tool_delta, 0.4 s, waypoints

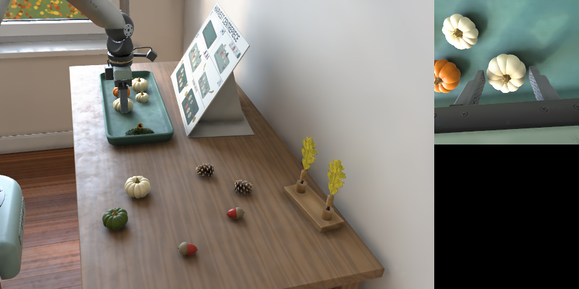R -239 598 1190, 0 100 0, 26 0 -96, 65. Camera 635, 3 52 85, 100 -6 0

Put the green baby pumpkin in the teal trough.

R496536453
